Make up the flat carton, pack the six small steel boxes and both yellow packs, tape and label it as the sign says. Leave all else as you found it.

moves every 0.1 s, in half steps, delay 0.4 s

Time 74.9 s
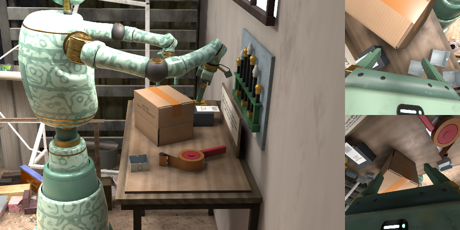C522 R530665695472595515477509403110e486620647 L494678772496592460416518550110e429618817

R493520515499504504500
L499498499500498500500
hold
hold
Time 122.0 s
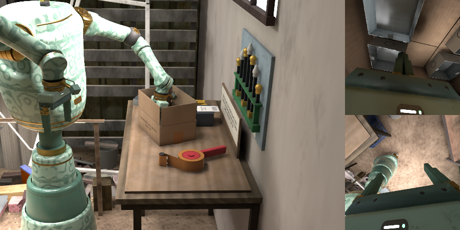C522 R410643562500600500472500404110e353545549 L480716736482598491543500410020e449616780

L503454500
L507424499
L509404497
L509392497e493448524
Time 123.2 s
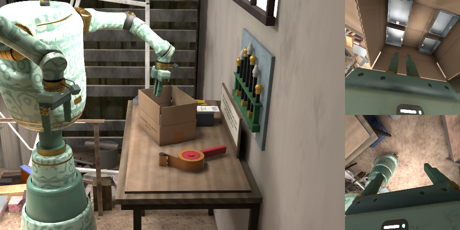C522 R410643561500600500472500404110e353545549 L482673739484598492546500411020e442596792

L474508606506474497524
L479524604506476497500
L480542600506476497500
L482554596506474494500
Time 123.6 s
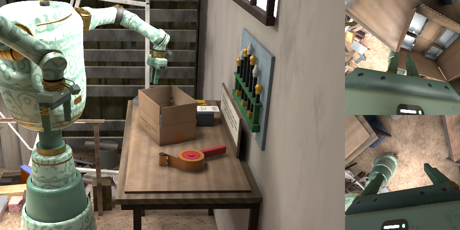C522 R410643562500600500472500404110e353545549 L477667758487599493558502419020e430592800

L484558593506474494500
L484558593506476494500
L484558593506476494500
L483558592506474494500
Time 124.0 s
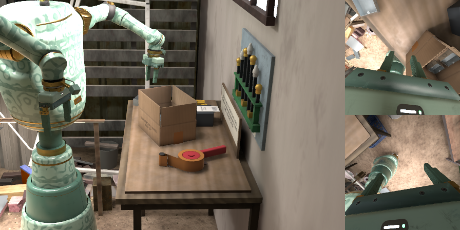C522 R410643562500600500472500404110e353545549 L472676782491599495574503433044e416588805

L484558590503474494500
L486558589503476494500
L487554582506478494500
L489540561504484496500
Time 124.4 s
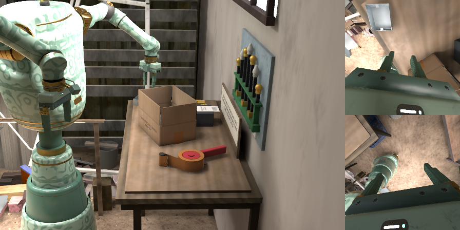C522 R410643562501600500472500404110e353545549 L469689803496600497586502448044e415588805

L494526540503490497500
L497512520501494499500
hold
hold
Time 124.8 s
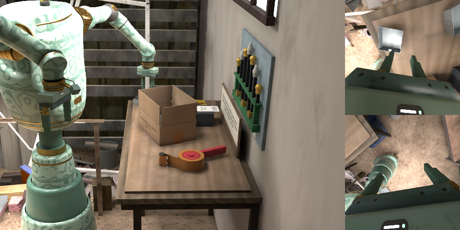C522 R410643562500600500472500404110e353545549 L466700820499600499593500463044e419592804

hold
hold
hold
hold
L500500497
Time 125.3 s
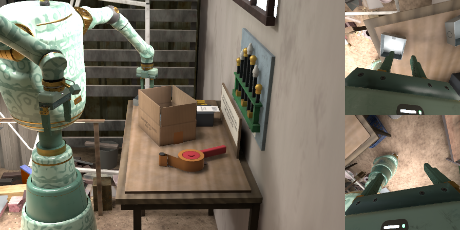C522 R410643562500600500472500404110e353545549 L466701822500600500594500465044e421593804

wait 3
L500520500
L500542500500498500500
L500556500
L500558500503498500500
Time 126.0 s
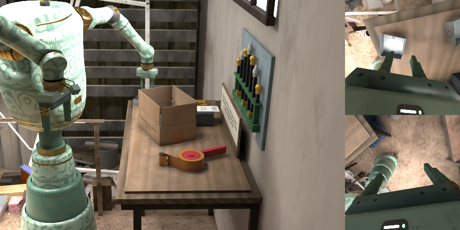C522 R410643562500600500472500404110e353545549 L466701822500600500594500465044e421593804

L499550501
L499538501500500500460
L500520500500500500460
L500506500501500499474
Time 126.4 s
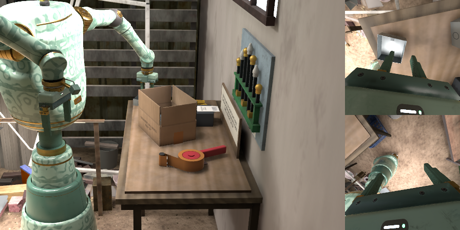C522 R410643562500600500472500404110e353545549 L466711822500600500594500466044e427600800

hold
L500500500
hold
L500496500
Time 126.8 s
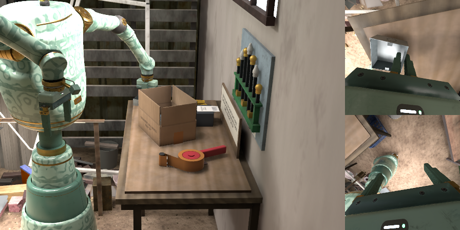C522 R410643562500600500472500404110e353545549 L466718822500600500594500466002e430604798

L500476497
L500452492500498500500
L505430470499492501500
L508416448499486501500
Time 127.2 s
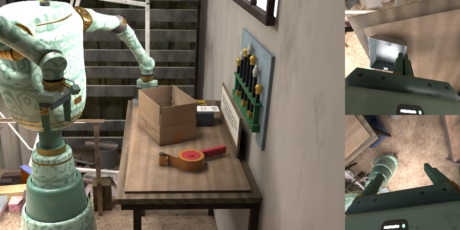C522 R410643562500600500472500404110e353545549 L466718822500600501594500466002e430604798

L512416429499482501500
L515422418499478501500
L515426413499478501500
L514428411499478501500
